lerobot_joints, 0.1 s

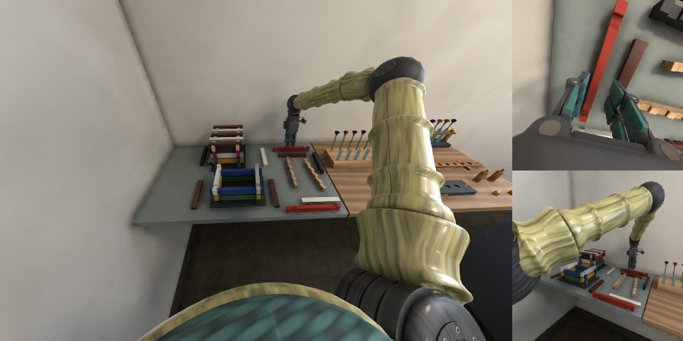R joints 125 44 19 69 134 63 -68, 838 -616 69, -1 1 -100, -91 41 1, 38. Torso joints 544. Base. Head -26 41. Camera 126 -38 621, 68 -33 -66, -44 -90 0
{"j1.pos": 124.7, "j2.pos": 44.1, "j3.pos": 18.8, "j4.pos": 69.1, "j5.pos": 134.2, "j6.pos": 62.9, "j7.pos": -68.2, "grip.pos": 34, "t1.pos": 544.1, "forward.pos": 0.0, "left.pos": 0.0, "turn_left.pos": 0.0, "pan.pos": -26.2, "tilt.pos": 41.1}

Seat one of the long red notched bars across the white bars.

{"j1.pos": 123.9, "j2.pos": 44.1, "j3.pos": 19.0, "j4.pos": 68.6, "j5.pos": 134.1, "j6.pos": 62.1, "j7.pos": -67.8, "grip.pos": 34, "t1.pos": 544.1, "forward.pos": 0.3, "left.pos": 0.0, "turn_left.pos": 0.0, "pan.pos": -26.2, "tilt.pos": 41.1}
